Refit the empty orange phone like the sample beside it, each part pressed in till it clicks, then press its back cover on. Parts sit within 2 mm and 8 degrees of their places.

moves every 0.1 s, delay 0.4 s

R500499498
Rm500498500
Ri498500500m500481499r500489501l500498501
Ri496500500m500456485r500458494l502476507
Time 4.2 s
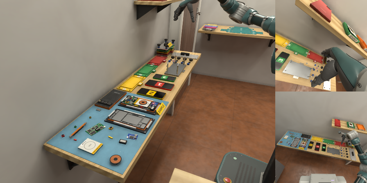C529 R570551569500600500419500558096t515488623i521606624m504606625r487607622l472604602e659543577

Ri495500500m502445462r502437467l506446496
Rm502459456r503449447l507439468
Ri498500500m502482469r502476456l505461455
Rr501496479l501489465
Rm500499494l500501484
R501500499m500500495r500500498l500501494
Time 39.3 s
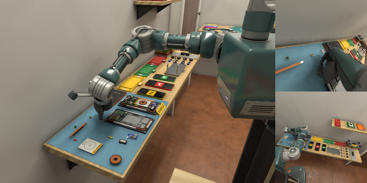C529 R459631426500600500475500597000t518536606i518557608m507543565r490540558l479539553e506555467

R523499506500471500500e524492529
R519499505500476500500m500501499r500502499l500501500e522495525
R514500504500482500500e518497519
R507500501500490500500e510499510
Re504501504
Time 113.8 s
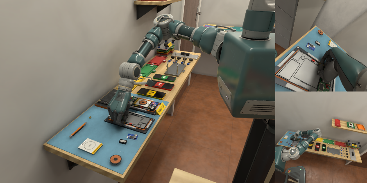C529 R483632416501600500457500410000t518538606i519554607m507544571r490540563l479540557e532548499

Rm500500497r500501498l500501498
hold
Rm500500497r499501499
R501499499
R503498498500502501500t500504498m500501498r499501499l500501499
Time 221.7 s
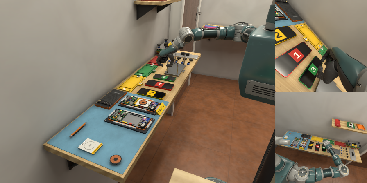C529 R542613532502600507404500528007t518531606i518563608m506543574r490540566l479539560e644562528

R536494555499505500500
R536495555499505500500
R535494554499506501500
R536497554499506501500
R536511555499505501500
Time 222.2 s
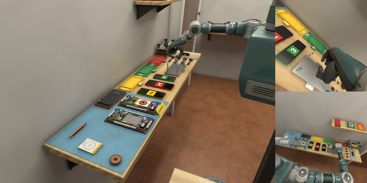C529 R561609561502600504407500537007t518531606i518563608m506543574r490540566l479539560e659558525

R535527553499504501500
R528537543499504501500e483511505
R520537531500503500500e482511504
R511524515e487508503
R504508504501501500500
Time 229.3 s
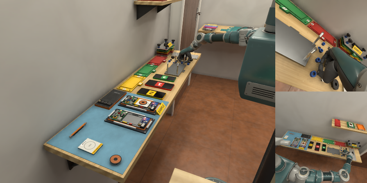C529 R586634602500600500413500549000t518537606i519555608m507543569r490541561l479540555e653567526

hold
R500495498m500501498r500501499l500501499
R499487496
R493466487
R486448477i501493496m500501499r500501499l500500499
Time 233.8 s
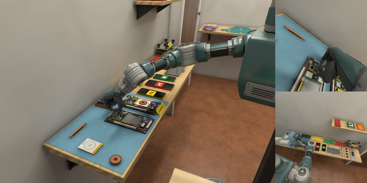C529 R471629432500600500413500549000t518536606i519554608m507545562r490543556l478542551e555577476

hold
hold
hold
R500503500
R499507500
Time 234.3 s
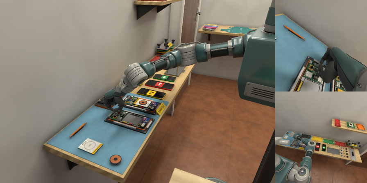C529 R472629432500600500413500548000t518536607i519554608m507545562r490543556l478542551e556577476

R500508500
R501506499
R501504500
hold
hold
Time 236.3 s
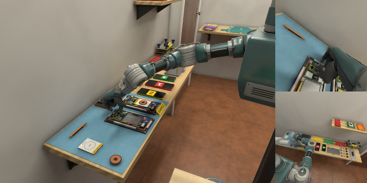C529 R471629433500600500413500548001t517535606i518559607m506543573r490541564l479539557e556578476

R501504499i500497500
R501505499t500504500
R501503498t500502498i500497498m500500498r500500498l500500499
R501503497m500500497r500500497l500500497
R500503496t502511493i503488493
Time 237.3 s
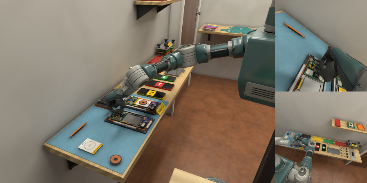C529 R473631433500600500413500548000t517541606i519551607m507543572r491540563l478539557e557579477

R501491499t505525480m500500497r500500497l500500498e497491501
Rm500500497r499501498l500501498e498494501
Rt505524481m500500497r499501498l500501498
Rt504523482i505479482m500501498
Ri505479483r500501499
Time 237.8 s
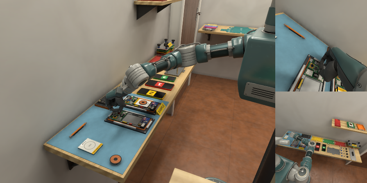C529 R473629432500600500413500548000t517541606i519551607m507543567r491540559l479540554e556578477

Rr500502499
Rt504519486i504483486m500501498r500501498l500501498
Rt503514490i503487490m500501497r500501498
Rt502510492i502491493r500501498
Rt502508494i502493495m500501497r500501498l500501498
Rt501503497i501497498r500501498
R502501501t501499499i501501500m500501500r499501499l500501500
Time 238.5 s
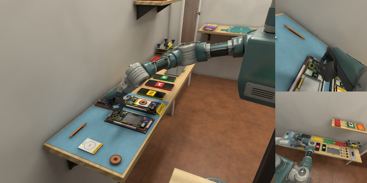C529 R473628432500600500413500548000t517542606i519551607m507545562r490542556l478542550e556577477

R502504502m500499504r500500502l501499503
R502507502t500500499m499498506r500499504l501498504
R501508500501499500500m499498506r500499505l501498504
R500505499501495500500t501510494i501491494m500499505r500499504l501498503
R499502498500491500500t503519486i503483486m500500502
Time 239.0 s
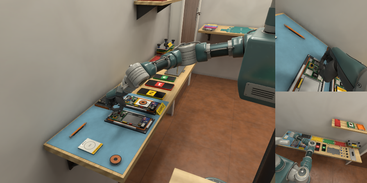C529 R473629433500600500412500548000t517540605i520552607m507546559r490543553l478543549e556577478

R499501499500489500500t505524481i505480482m500500499r500500499l500500499
R499500499500490500500t505524482m500501497
R499500499500494500500i505479483r500501498
R500499499t505524482m500501498r500501498l500501499
R500494500l500501499
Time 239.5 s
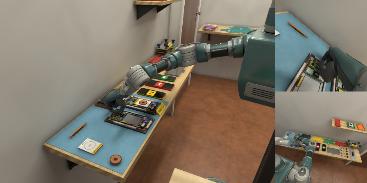C529 R473631433500600501409500541000t517541604i520551606m506544567r490542559l479540554e557578479

R501490500t505524481m500500499
R501491499t505524481i505478482
R501496499t505525481
Ri505477481
hold
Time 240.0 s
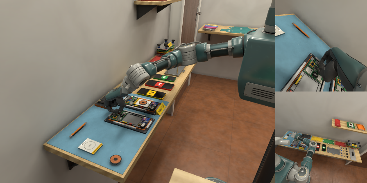C529 R472630433500600501406500534000t517542605i520551607m506545563r490543557l478542551e557578480

Rt504519486i504482486
Rt503516489i503485489m500500501r500500501l501500501
Rt503513490i503488490m500501499r499501498l500501499
Rt503512490i503489491m500501497l500501498
hold
R501500499500502500500t502508494i502493495r500501498l500501498
R502501499500509500500t501503497i501498498m500501498r500501498
R502502498500516500500t501499499i501502500m500500499r500501499
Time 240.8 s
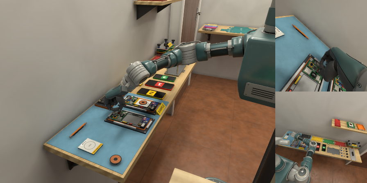C529 R472628432500600501406500534000t517542606i519551607m506546563r490543556l478542551e557577481

R502502497500519500500m500499503r500499502l501498502
R502502498500520500500m500498506r500499504l501498504
R502502498500520500500t500501499i500499499m500498506r500498505l501498505e493500481
R502503498500517500500t502511493i502490493m500499505r500499504l501499504
R502504499501510500500t503520485i504482485m500500502r500499502l501499501
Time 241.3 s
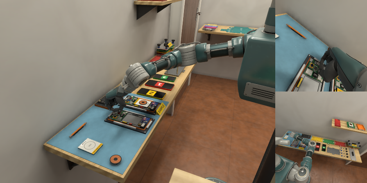C529 R473629432500600500411500545000t517540605i520552607m506546559r490544554l477544549e556578478

R501504499t504520485m500501498r500501498l500501498
R501504500t503515489i504487490m500500497l500501498
R501505499t502511492i503490494m500500497l500501498
R502512499t501506496i502495497m500500497r500501498l500501498
R503518499t500501499i501499500r500501498
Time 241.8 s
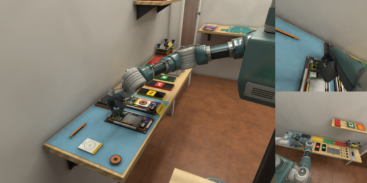C529 R473631432500600501428500570000t517541604i519551605m507544567r490542559l479541554e554579470

R503518499t499498501i500502503m500501498r500501498l500501498
Rt499498502m500500501r499500500l501499501
Rt500503499i500497501m500500503r500499503l501498503
Rt501508496i501494498r500499502l501499502
R503512499i501493498m500500501
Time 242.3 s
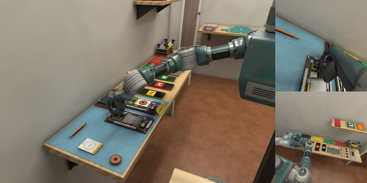C529 R473632432498600501428498570000t518541603i521552604m507545562r490543555l478543550e554580469

R502500499t502513492i501490495r500500499
R501489498t502513492i499492497m500500499l500500499
R501483499t502509494i499494497m500500497r500501498l500501498
R501481499t502505497i502496498r500501498e497488502
R502483499t502500499i502500500m500501497r500501498l500501498
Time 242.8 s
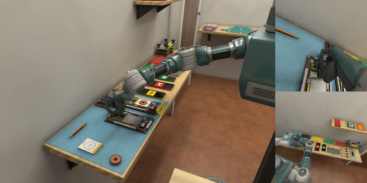C529 R473632432499600500428499570000t518541602i524550602m507545564r490543557l478541552e554580469

R501484500t501496502i501504503r499501498
R501490500t500496501m500500502r500500501l500499501
Rt500498501i499502502m500499505r500499503l501498503
Rt500496502i499503502m500498514r500496512l501497510
Rt500499502i499500501r500497510
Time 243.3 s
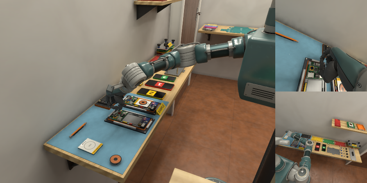C529 R473625431500600501428500569000t517540603i522551604m507545561r490544555l478543550e553576470

B502499500
Rt500502501i499498500 B510496503
Rt501503500i500498500 B522492506
Ri500498500 B531488508
Rt500503500 B533488508
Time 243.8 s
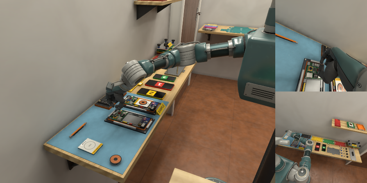C529 R473623432500600501428500569000t517536606i520556608m507543573r490540565l479539559e553575470

Rt500503500i500499499 B525491506
Rt500503500i500499499
Rt501506496i501493495m500500499r500500499
Rt502515489i503484489m500500497r500500497l500500498
Rt502510493i502489493l501500497
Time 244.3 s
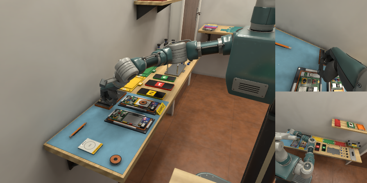C529 R466623439500600501427500568000t518539606i520553608m507543575r490540566l479539559e545575479

Rt501505496i501494497m500500497r500500497l501501497
Rt500500499i500499500m500500497r500500497l501501497
Rt500499499i501500500m500500497r500500497
Ri499500500m500500497r500500497l500500498
Rm500500497r500501498
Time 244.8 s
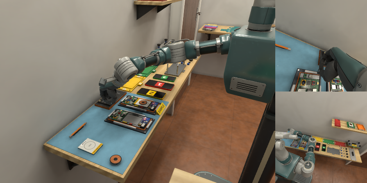C529 R465623439500600501426499568000t517541606i519551607m507544572r490540564l479539558e543575481

Rm500500498
Ri500499500m500501500r500501500
R505499507m500500501r500501501l500500501
R512498518500499500500
R522496534t501502500e515497541
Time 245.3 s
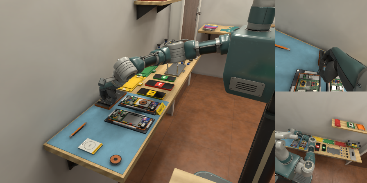C529 R465623440500600501426500568000t517539605i519552607m507544567r490541559l479540554e543575481

R530494547500498500500t502512494i503490493e523495554
R535493555500498500500t502515492i503487491m500501498r499501498l500501498e531496559
R536495556500498500500t501509495i502491494m500500497e537498557
R536494556500498500500t501504498i501496497m500500497r500501497e541497553
R536494556500498500500t500499500i501500500m500500497l500501498e545496549
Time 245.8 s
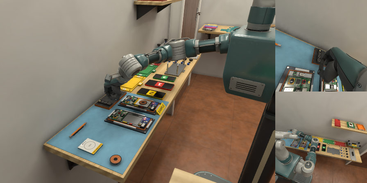C529 R470622450500600501426499567000t517540605i519551607m507544568r490542560l478540555e546575490

R536494556500498499500m500501499e548494545
R535494555500497499500m500500501r500499501l501499500e552494541
R535494555m500500503r500499502l501499502e554493536
R535495555500498500500r500499502l501499502e557493531
R535494555500498500500m500500502r500500502e560492527
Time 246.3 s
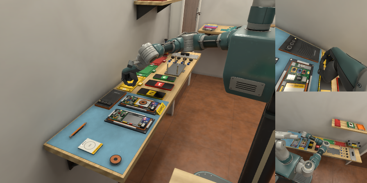C529 R490619479499600500423499564000t517540605i520552607m507544564r490543557l478542552e566573518

R535494555500498500500m500500502l500499501e559491521
R535494555500498500500e559490516
R535494554500497500500l500500501e559490511
R536494555t501501500e556490506
R536494555500498500500e554491502
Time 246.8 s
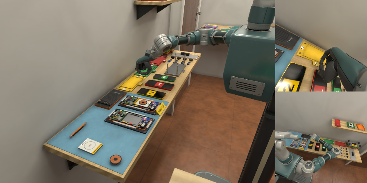C529 R508616508500600500421500561000t517540605i520552607m507544567r490542560l479541554e595569536

R535494555500498500500i499498499e550490499
R535494555500498500500e546491496
R535494555501498500500e541492494
R536494555501498500500t500502499e537492493
R536494554500497500500e531492493
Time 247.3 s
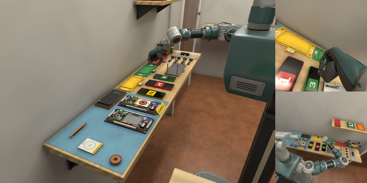C529 R527614537500600500418500557000t518540606i520552607m507544568r490542560l478540555e626564542

R535494554e523494494
R535493555500498500500e517495495
R535494554500498500500
R535493554501497500500
R536494554501497500500
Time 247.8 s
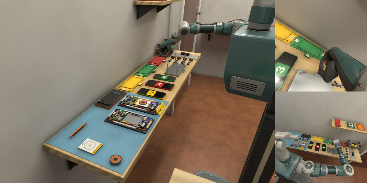C529 R545611566500600500416500554000t517540605i519551607m507544568r490542560l478540555e646560539

R531511547
R523537536500498500500
R513545521
R506529509
R501511500
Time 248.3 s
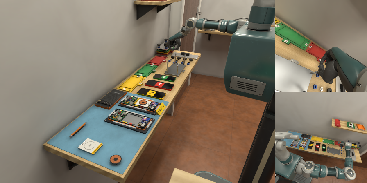C529 R564608596499600500414500551000t517540605i519551607m507544568r490542560l478540555e652558537

hold
hold
hold
hold
hold
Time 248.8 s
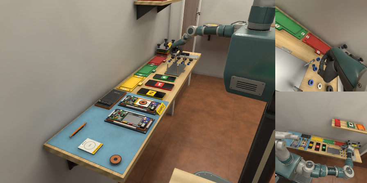C529 R569623604500600499413500550000t517540605i519551607m507544568r490542560l478540555e649562537

R500498497
R500498496
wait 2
R500501498500501500500
R498510496501505500500
R496519494501508500500
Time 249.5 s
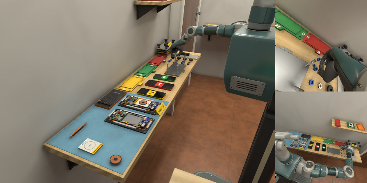C529 R569623603500600500413500550000t517540605i519551607m507544568r490542560l478540555e650562537

R497524495501506500500
R498524496
R500518498500501500500
R500510498
hold
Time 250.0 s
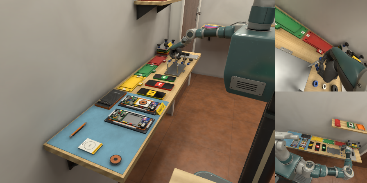C529 R568628602500600500417500556000t517540605i519551607m507544568r490542560l478540555e650563537

hold
Rt501506498i501495498r500499501
Rt503516491i503486491
R500501499t504524483i505479483m500500499r500500499l500500499
R499501499500498499500t505525482i505478482m500500497r500500497l500501498e495498502
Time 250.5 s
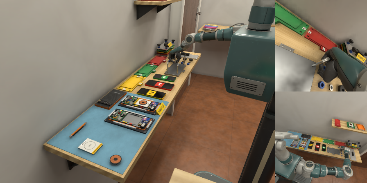C529 R568634601500600500418499557000t517540605i519551607m507544568r490542560l478540555e649565537

R496501498500496499500
R492501498500493500500t505525481i505478481m500500497r500501497l501501498
R489502497500490500500m500501498l500501498
R487502497500487500500m500501498
R485502495500486500500r499501499
